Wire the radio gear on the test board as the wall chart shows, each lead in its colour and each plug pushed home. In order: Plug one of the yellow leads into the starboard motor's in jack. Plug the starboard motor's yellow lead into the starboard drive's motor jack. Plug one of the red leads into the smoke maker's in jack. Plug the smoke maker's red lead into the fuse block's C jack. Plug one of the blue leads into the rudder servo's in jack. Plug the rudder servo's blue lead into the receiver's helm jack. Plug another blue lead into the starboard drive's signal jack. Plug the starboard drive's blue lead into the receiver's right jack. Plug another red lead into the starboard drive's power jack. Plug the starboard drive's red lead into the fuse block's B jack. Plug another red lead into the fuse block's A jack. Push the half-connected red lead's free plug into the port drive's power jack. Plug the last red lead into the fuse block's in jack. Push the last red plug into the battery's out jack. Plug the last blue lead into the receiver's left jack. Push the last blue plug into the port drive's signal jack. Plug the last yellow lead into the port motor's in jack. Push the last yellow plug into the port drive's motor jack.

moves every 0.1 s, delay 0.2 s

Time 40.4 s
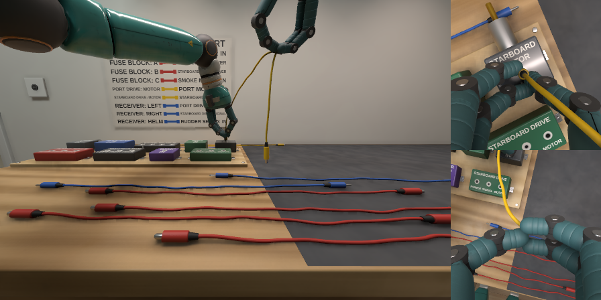C513 R526470334485591540597504526000t500494629i512503630m488504631e601438286 L500515377524593528587492452000t500507645i512489647m488502642e436468306 E500513

hold
hold
hold
hold
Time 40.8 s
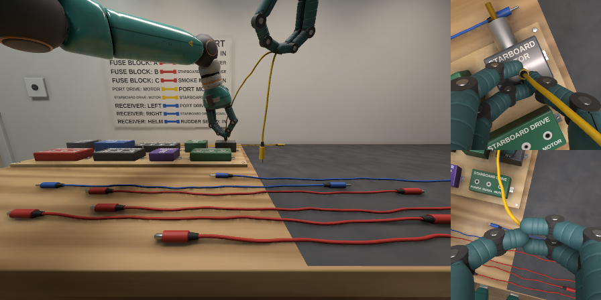C513 R526470334485591540597504526000t500494629i512503630m488504631e601438286 L500515377524593528587492452000t500507645i512489646m488502642e436468306 E500513

hold
hold
hold
hold
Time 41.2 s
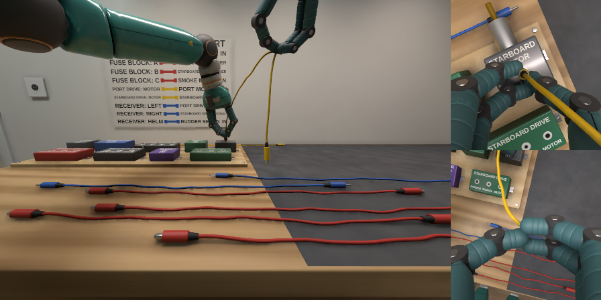C513 R526470334485591540597504526000t500494629i512503630m488504631e601438286 L500515377524593528587492452000t500507645i512489646m488502642e436468306 E500513

hold
hold
hold
L498509500
